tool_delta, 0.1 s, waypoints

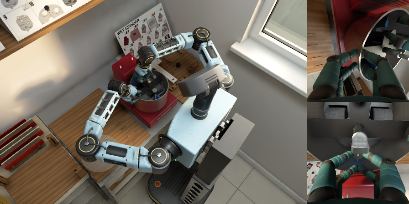R -57 1091 832, -13 98 14, -73 0 -68, 18, tips 18 -16 130, 19 18 131, -19 6 127, -19 -5 127. L -87 1099 705, 32 88 34, 61 -47 64, 0, tips 19 8 131, 19 -6 130, -19 -7 130, -19 7 130. Base. Camera 1311, 1 85 52, 100 -1 0

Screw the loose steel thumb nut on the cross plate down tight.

R503489499514500574486t500504499i500494498m500497499r500503499 L500501499500500501500t500479488i499525484m499526485r499469478 B500500500
